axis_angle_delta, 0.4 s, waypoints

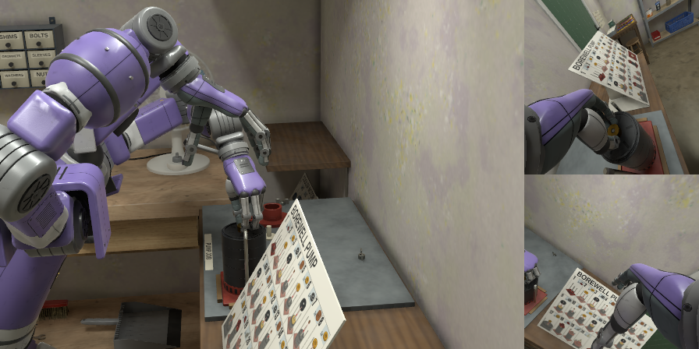R 379 -242 393, 0 0 -100, 100 0 0, 96, tips 15 -12 123, 21 106 124, 4 106 125, -13 107 122. L 420 17 163, 0 0 -100, -41 91 1, 18, tips 14 -31 124, 23 -64 125, 5 -63 124, -10 -43 56. Base. Camera 344 -1233 707, 9 94 -33, 99 -10 -3

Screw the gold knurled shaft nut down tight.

right position: 0.0 -0.1 0.0
left position: 0.0 -0.1 0.0; rotation: 0.00 0.00 -1.00 48.8; gripper: 0.4; thumb: 0.3 -2.2 -0.8; index: -0.1 1.1 -0.3; middle: 0.0 0.7 -0.3; ring: 0.0 0.1 0.1
base: 0.0 0.0 0.0
